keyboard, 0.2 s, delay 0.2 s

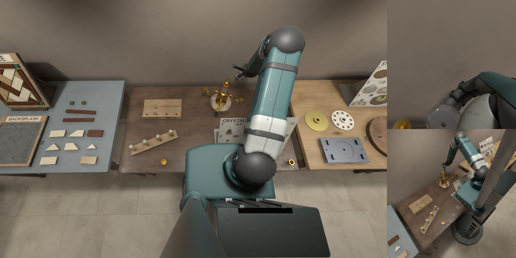R 302 802 690, -24 96 15, 57 2 82, 50, tips 15 13 125, 24 78 125, 6 78 125. Base. Head 0 69. Camera 988, 0 93 36, 100 0 0

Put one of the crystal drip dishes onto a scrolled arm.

> a12 f9 w4 q1 x15
